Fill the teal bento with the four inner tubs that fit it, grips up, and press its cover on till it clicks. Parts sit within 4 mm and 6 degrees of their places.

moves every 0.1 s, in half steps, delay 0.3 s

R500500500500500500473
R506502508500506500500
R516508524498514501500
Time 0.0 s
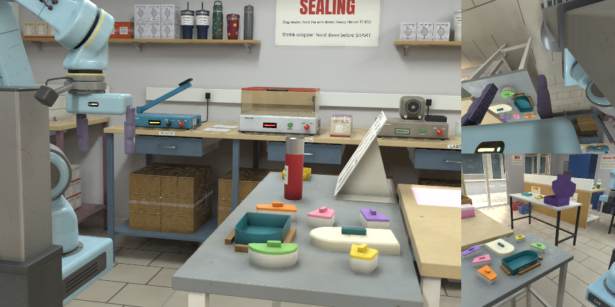C508 R441534493500600500403500523072e378457539

R528514540496522501500
R537518553496530501500
R541518558495534503500
R543518561495536503500
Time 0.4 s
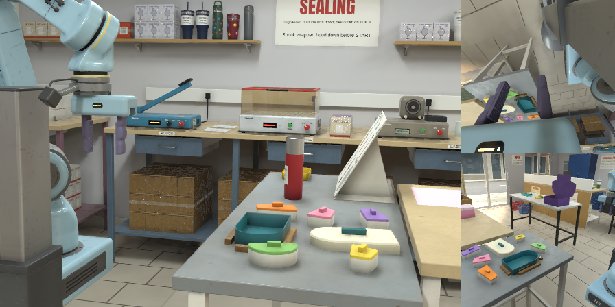C508 R445535498500600498405500532045e380456541

R543520561495536503500
R541520560495536503500
R543520561497536503500
R543520561497534503500
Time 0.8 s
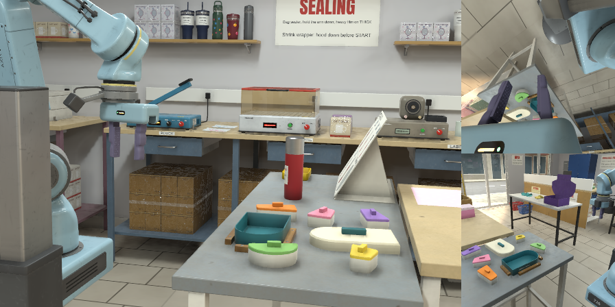C508 R454539511497600495417500556045e388454545

R543520561497536503500
R541518560497536503500
R541518560497534503500
R543520561496534505500
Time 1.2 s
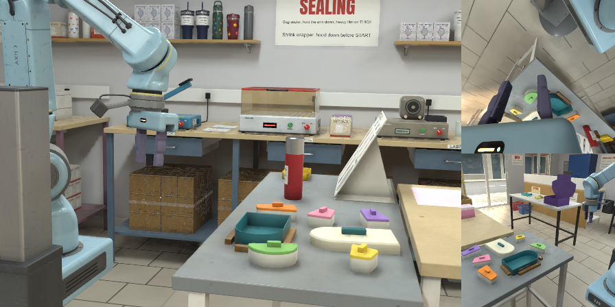C508 R463544524492600494435500576045e398453549

R543520561496536505500
R542520562499538504500
R540520562499536504500
R542520562498536506500
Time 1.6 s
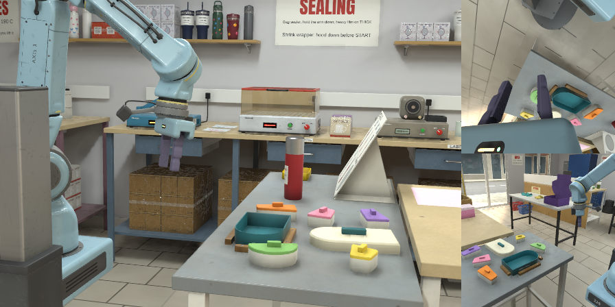C508 R472548538487599493457500590045e411453555

R544520563498536506500
R542520562501536504500
R542520562501536504500
R542520562500534506500
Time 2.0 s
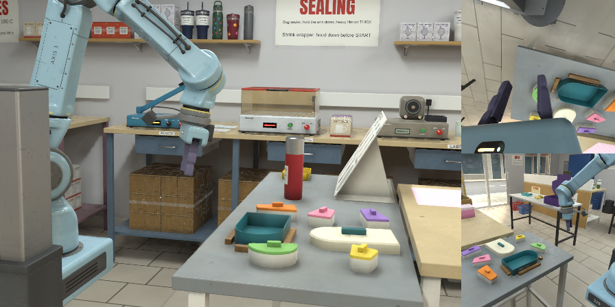C508 R480552551482598496483501599045e423456562

R542520562500534506500
R542520562501536504500
R542520562501536504500
R542518562503536505500
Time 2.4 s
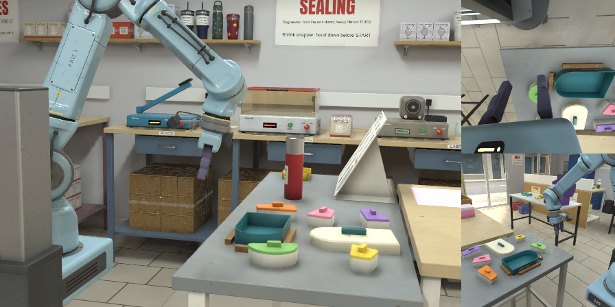C508 R489557565477597502510501600045e435460570

R542518562503536505500
R542520562503536505500
R544520563503536503500
R544520563503536503500
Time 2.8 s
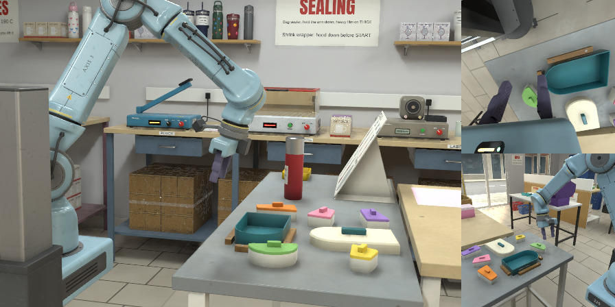C508 R498561579475596509537501593045e444466579

R544520563503534503500
R543520561505534504500
R544520563505536504500
R544518563505536504500
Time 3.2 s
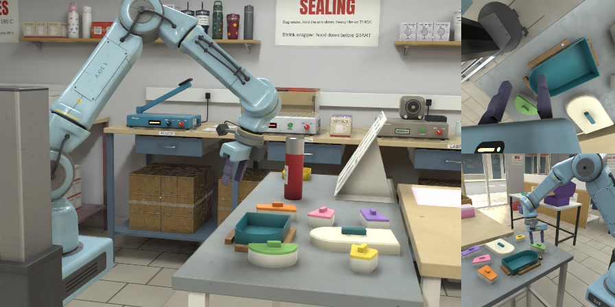C508 R508565593475595517560501580045e452472586

R544518563505536504500
R544520563506536502500
R544520563506536502500
R544518561504534501500
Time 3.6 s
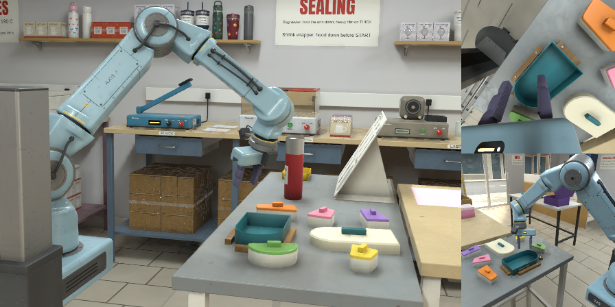C508 R517570607478594527579501561045e459480593

R546518562504536501500
R546520564506536500500
R546520562506534500500
R545518559506534500500
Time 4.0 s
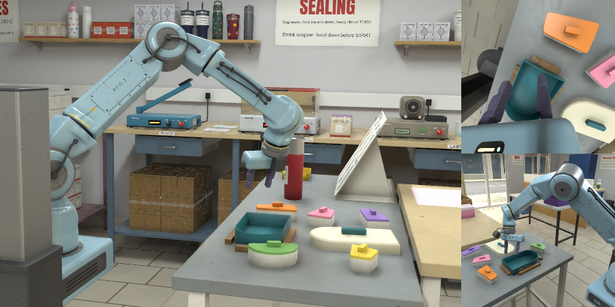C508 R527574621485592535593501538045e463488600

R540516554504532499500
R534514546504526499500
R526510533504520499500
R518506522502516499500
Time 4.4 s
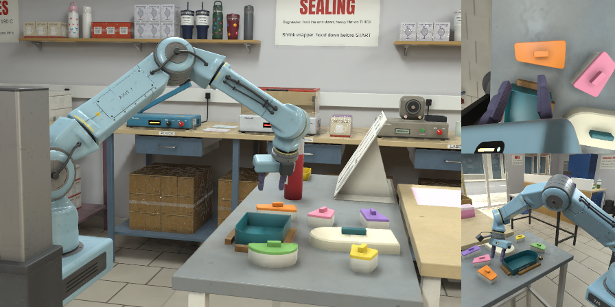C508 R536578634494591541599501513045e466496607

R511502514
R505502506
R502502501
hold
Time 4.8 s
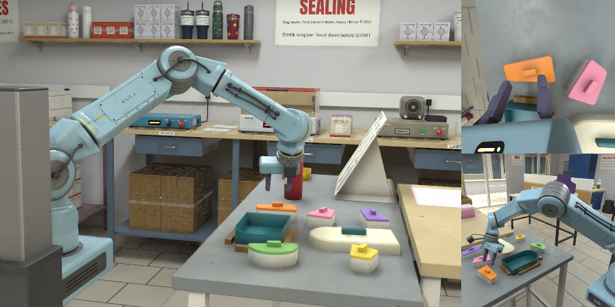C508 R540579640499590543600500502045e467500610

hold
R498510501
R493526504502498499500
R492538506
R495538503
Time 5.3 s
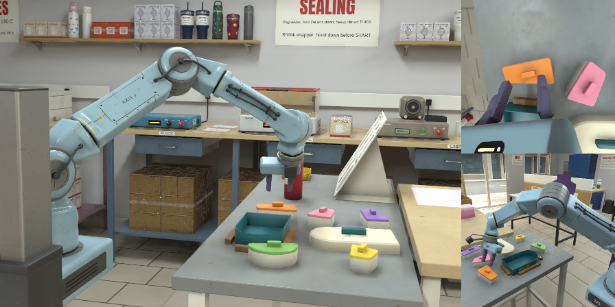C508 R540581640499590544600500502045e467501611

R498534499
R496526499500500500460
R496514499500500500460
R496506501500500500460
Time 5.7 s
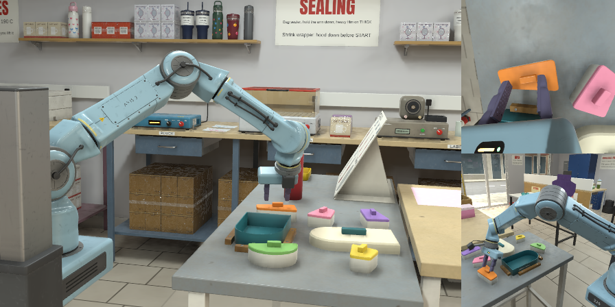C508 R539588641499590544600500503045e468503612

R498502501500500500466
hold
hold
hold
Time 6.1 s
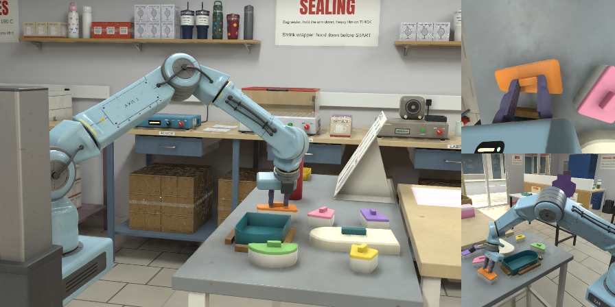C508 R538590640499590544600500503029e469504612

hold
R498480499
R497456495
R494432477500504500500
R492428458500510500500
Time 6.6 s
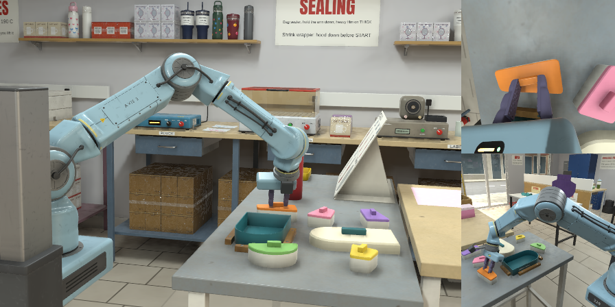C508 R538590640499590544600500503029e468503612

R484440435500516500500
R477462416499520502500
R476482412499522502500
R477494414500520500500
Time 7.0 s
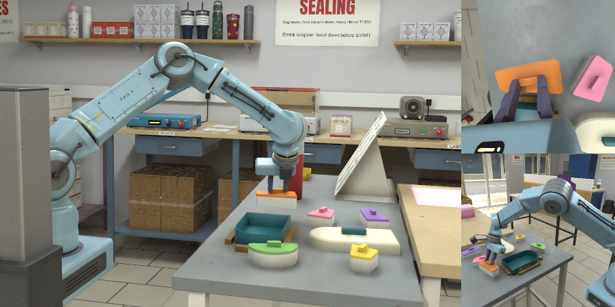C508 R537576634502590544600499498029e463492607

R480502427500516500500
R486504442500514500500
R489506459500510500500
R493504475500506500500
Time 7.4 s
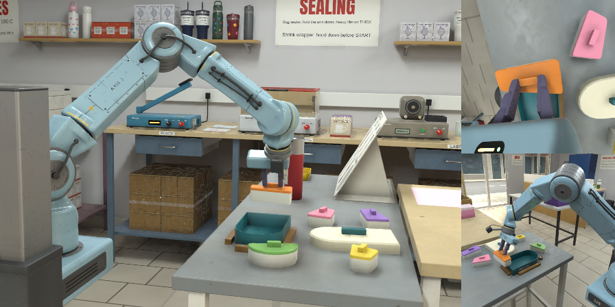C508 R532573615508589544599499483029e459484600

R498502487
hold
hold
hold
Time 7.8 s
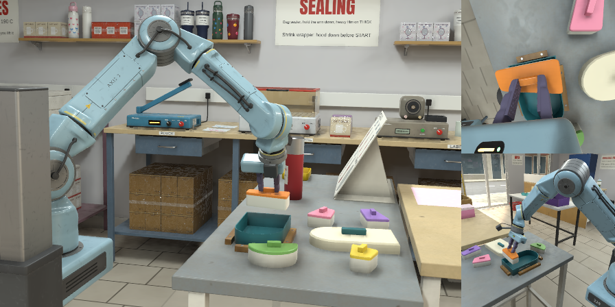C508 R530574608511589543597500476029e458482598

R499518502
R498534501
R500536500
R500530500
R500530500
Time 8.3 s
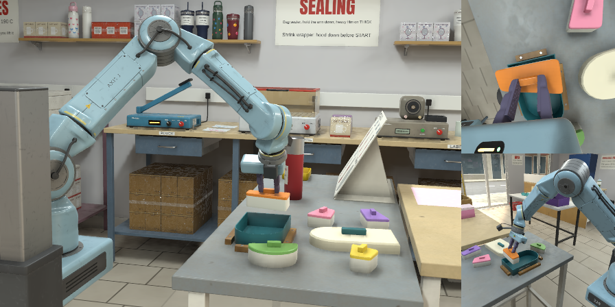C508 R530576608511590543597500476029e460484599

R500532500
R501532502502498501500
R501530504502496501500
R501520504500496500500
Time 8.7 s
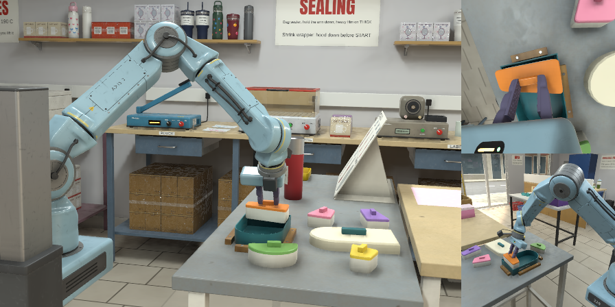C508 R530583608511590543597500476029e463487600

R499512502
R500506500
hold
hold
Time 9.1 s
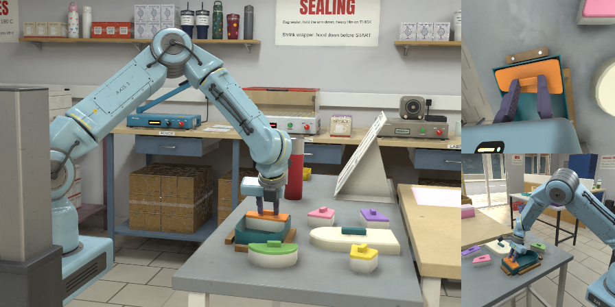C508 R530589608510589544598500479029e465490600

R500502500500500500510
R500502500500500500506
hold
hold
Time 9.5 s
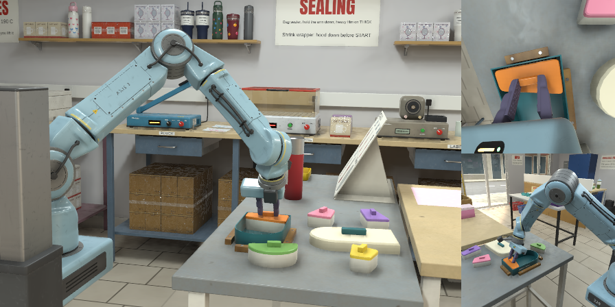C508 R530589608510589544598500479029e466490600

hold
hold
R502476501500500500504
R508452502500502500500
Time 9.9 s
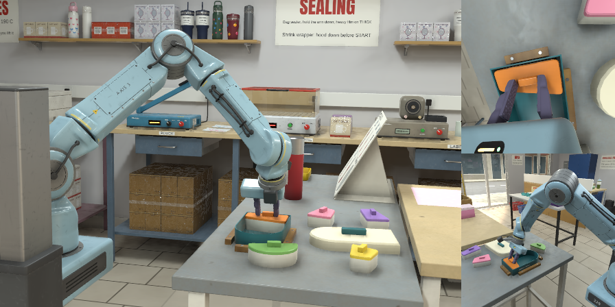C508 R530589608510589544598500479035e466490600

R531440513500508500500
R559446528500518500488
R580468540500524500500
R591486544498526499500
R595498545498528501500
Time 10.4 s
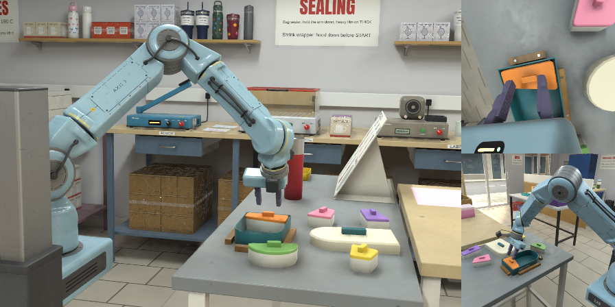C508 R535579610512589543597500474039e463488601

R588504543500528500500
R573508536501524498500
R559512528501518498500
R542514521500512500500
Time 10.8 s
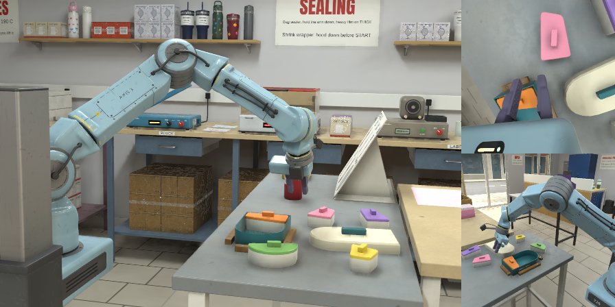C508 R554576620519590539590501456027e470501607

R526514512500508500500
R513508504
hold
hold
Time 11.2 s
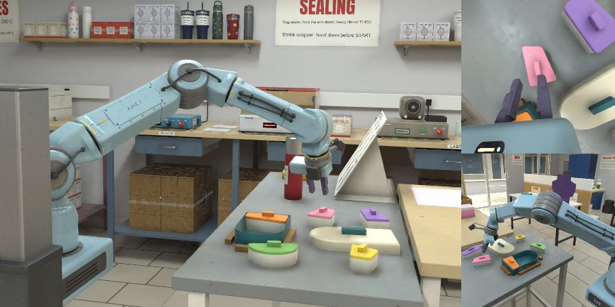C508 R565579626523590536584501445027e475511609

hold
R501516502501500498500
R501532504
R501542504
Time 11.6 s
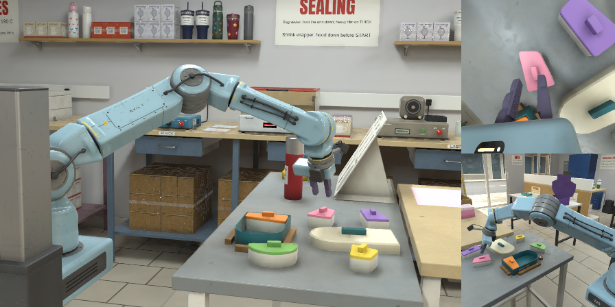C508 R566580626524590536583500445027e476511609

R499538502
R498530501
R497520503500500500473
R495510503
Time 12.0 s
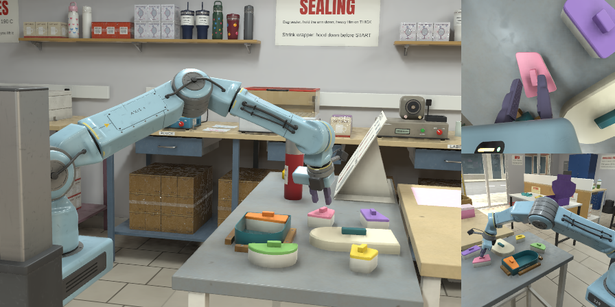C508 R566587627525590536583500444027e477515610

R498504501
hold
hold
hold
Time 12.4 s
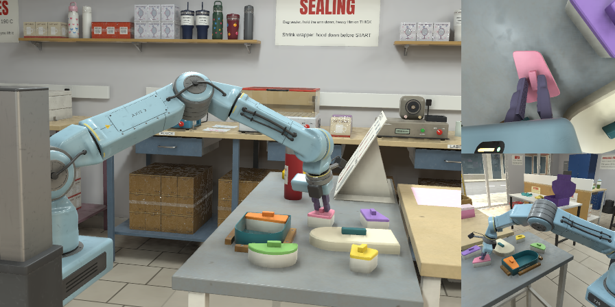C508 R565590627525590537583500444012e477515611

hold
R498478499
R495454496500498500500e485476500
R479432486500494500500e476454495
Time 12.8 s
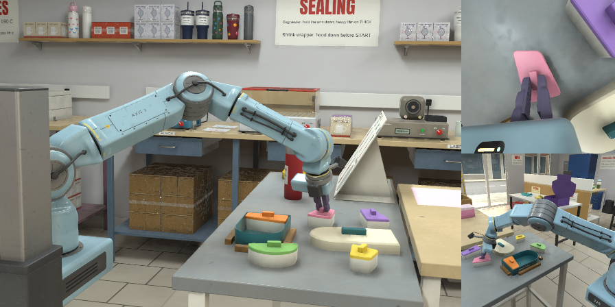C508 R565590627525590536583500444011e477515611

R460430474500492500500
R437440458500486500500
R423464450500482500500
R416484444499482502500
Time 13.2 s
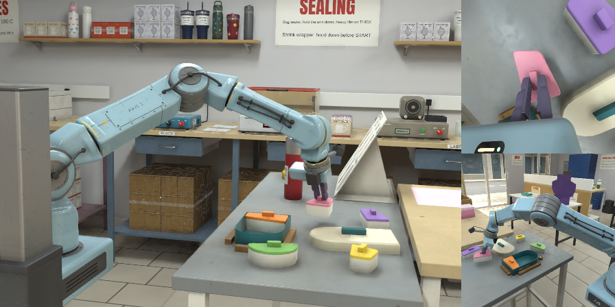C508 R561578624524590537585499447011e472506609

R413494443499482502500
R413500443499480502500
R415502443499480502500
R416502446499482502500
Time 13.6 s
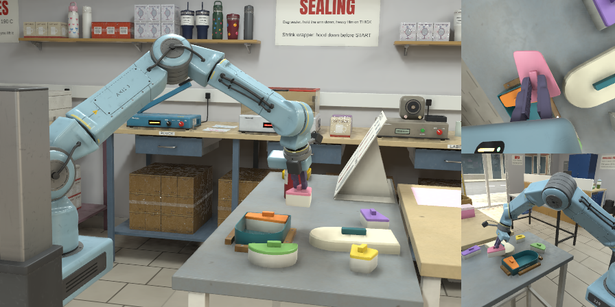C508 R544572612519590540591499459011e463490603

R421504450499484502500
R434504455499484502500
R446504463499486502500
R462504474499492502500
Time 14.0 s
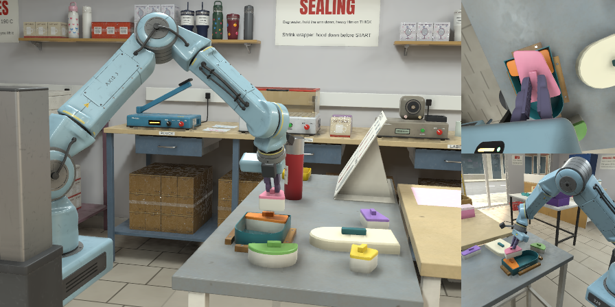C508 R526573600513590542596499471011e456479595

R475504484500496500500
R490504493
R497502497500498500500
hold
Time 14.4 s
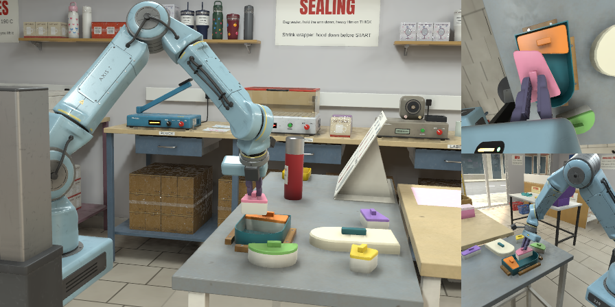C508 R517573594510590543598500478011e453475591

hold
R499516502
R499534502
R502536501
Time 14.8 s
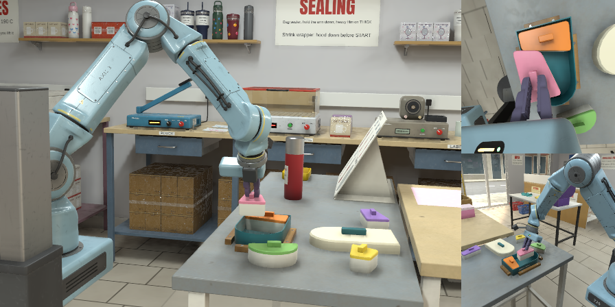C508 R517574594510590543598500479011e453475590

R501530498
R498530499
R498534499
R499532502
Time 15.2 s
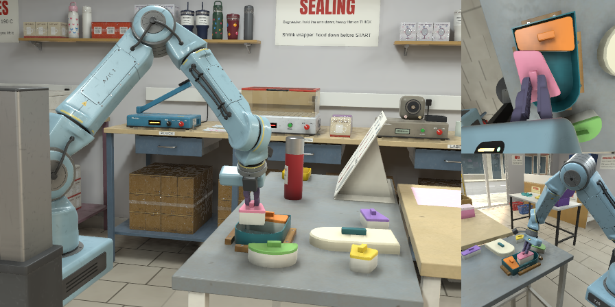C508 R517581594510590543598500479011e457478592

R499528504
R499520504500502500500
R499512502
hold
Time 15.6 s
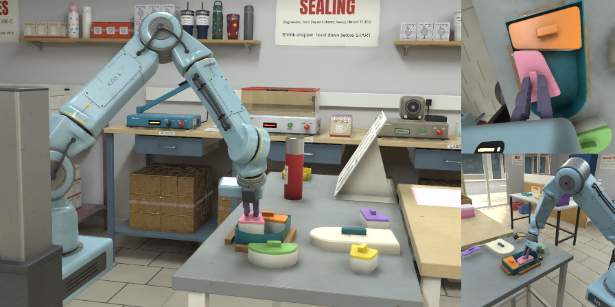C508 R517588594510590543598500479011e461482593

hold
hold
R500500500500500500510
R500500500500500500505
hold
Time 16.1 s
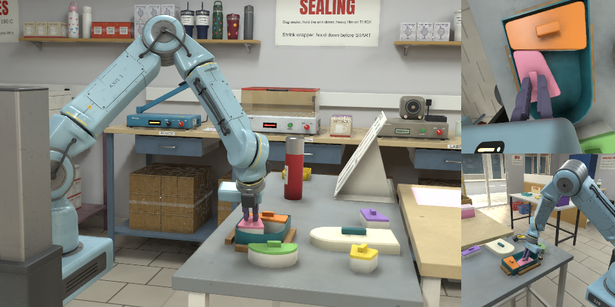C508 R517589595510590543598500478011e462483593

hold
hold
hold
R501474498500500500504
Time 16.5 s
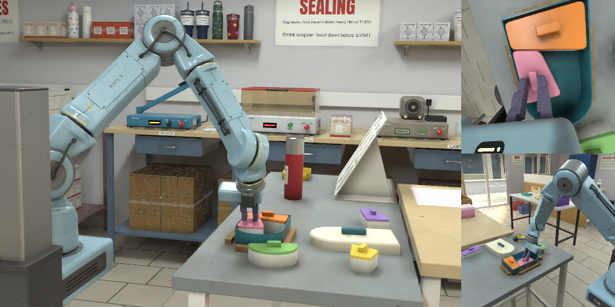C508 R517589595510590543598500478016e462483593

R504450495500502500500
R506444481500514500500
R507456469500528500507
R510470459500536500500
R509482455500538500500
R509494455498538501500
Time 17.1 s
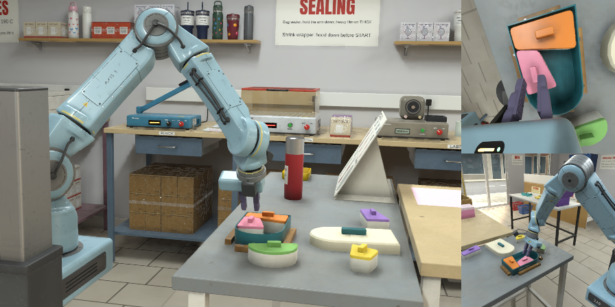C508 R518580592513590542596500471022e456477591

R509496455498540501500
R509498457499540502500
R509500455500538500500e501506511
R509500455498538499500
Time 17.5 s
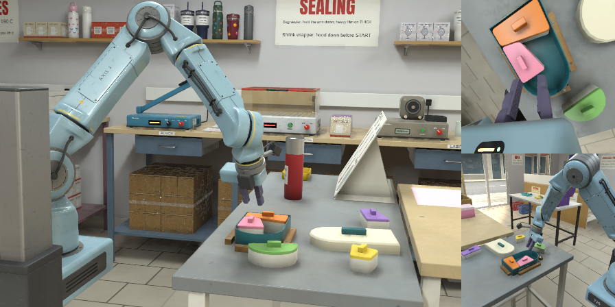C508 R520576582524590536584500445027e454475591

R509500455498538501500
R508500452499538502500
R507500454500538500500
R507502454498538499500
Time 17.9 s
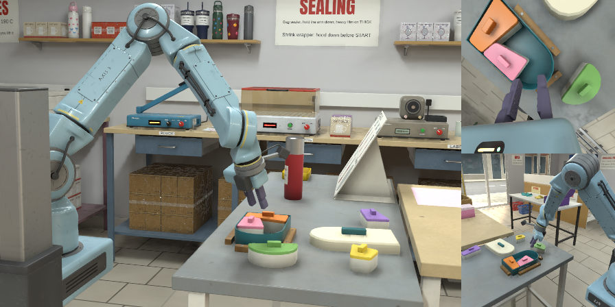C508 R522576571533591526561500421027e454477593

R507502454498538501500
R507502454499538502500
R507502454500538500500
R507504456500538500500
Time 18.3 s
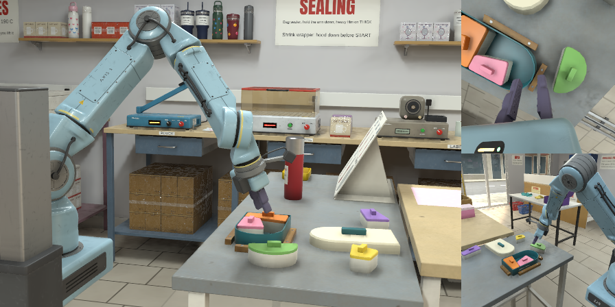C508 R523576562538591517540500408027e456479595

R507508456499536502500
R507508462499530502500
R505508470498524499500
R502508478498518499500
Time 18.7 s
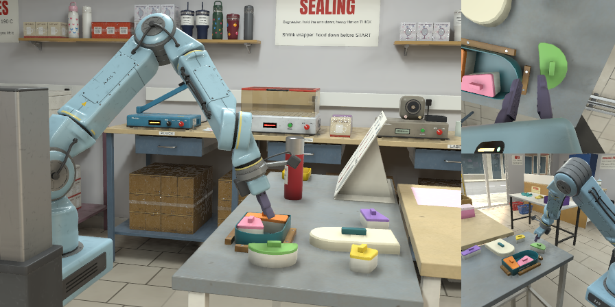C508 R525577553541591505512501401027e460484598

R500508485500512500500
R502504492500508500500
hold
hold
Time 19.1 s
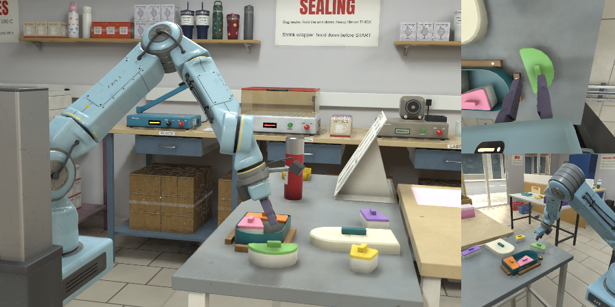C508 R526579547540591498495500400027e463487599

hold
R500518500
R502536501
R502542501
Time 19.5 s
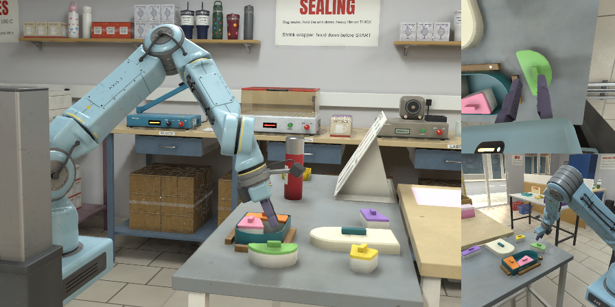C508 R526579546540591497493500400027e463488600

R502538501501500498500
R501528502
R501522504500500500473
hold
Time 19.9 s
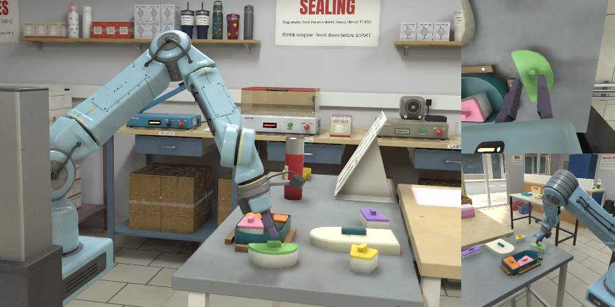C508 R527587546541591497493500400027e468492600

R499502504
hold
hold
hold
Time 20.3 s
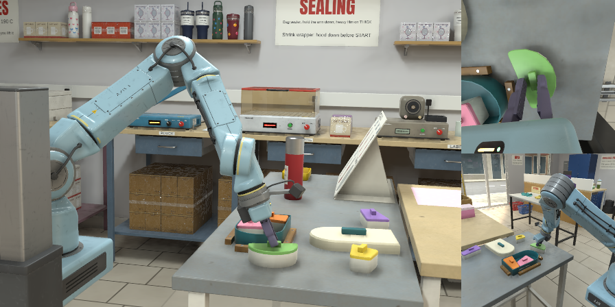C508 R527590547541591497493500400012e469494601

hold
hold
R500480500
R499458502
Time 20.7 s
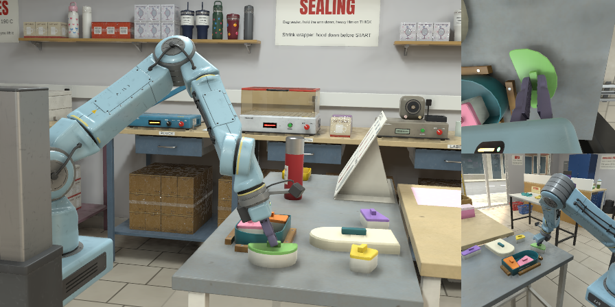C508 R527590547541591497493500400011e469494601

R495436515
R494428534500502500500
R487440559500506500500
R484462576500508500500
R482482582500506500500
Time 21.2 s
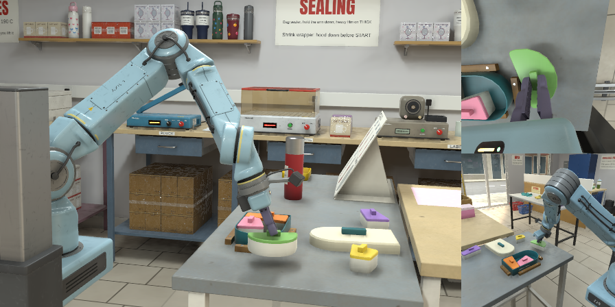C508 R526580549541591497493500400011e460486602

R481496578500506500500
R485502566500506500500
R488504555500504500500
R494504536499502502500
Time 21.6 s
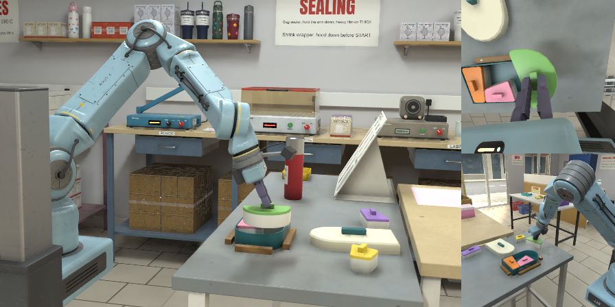C508 R522572565541591496488501401011e447485614

R496504522499502502500
R499502512
R499502504
hold
